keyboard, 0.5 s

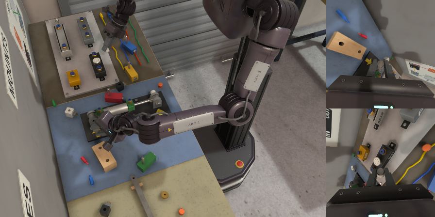R -249 1080 1108, -47 80 -37, 40 57 72, 22. L -236 1044 650, -67 68 29, -59 -73 34, 21. Base. Camera 1189, 0 81 58, 100 -1 0

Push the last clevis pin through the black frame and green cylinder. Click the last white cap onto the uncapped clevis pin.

R> a33 f8 s136 k14 e8 l21 x22 L> a1 f21 w8 i26 q17 l15 x21
